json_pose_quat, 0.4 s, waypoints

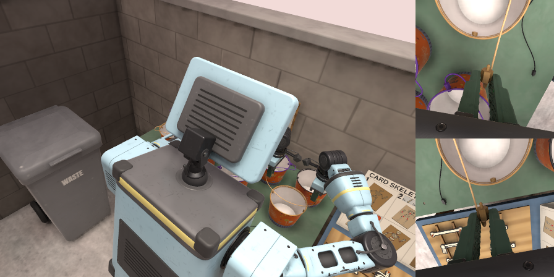R 508 -247 253, 0 -1 -100, 100 2 0, 12. L 498 -47 252, -1 0 -100, -100 -2 1, 12. Base. Camera -296 -309 1081, 60 48 -64, 65 -76 5
{"right": {"position": [0.508, -0.247, 0.253], "rotation": [0.004, 0.699, 0.715, -0.004], "gripper": 0.012}, "left": {"position": [0.498, -0.047, 0.252], "rotation": [0.003, 0.713, -0.701, -0.003], "gripper": 0.012}, "base": [0.000, 0.000, 0.000]}

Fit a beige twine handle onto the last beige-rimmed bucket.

{"right": {"position": [0.519, -0.264, 0.180], "rotation": [0.007, 0.696, 0.718, -0.003], "gripper": 0.000}, "left": {"position": [0.512, -0.041, 0.180], "rotation": [0.003, 0.716, -0.698, -0.002], "gripper": 0.000}}
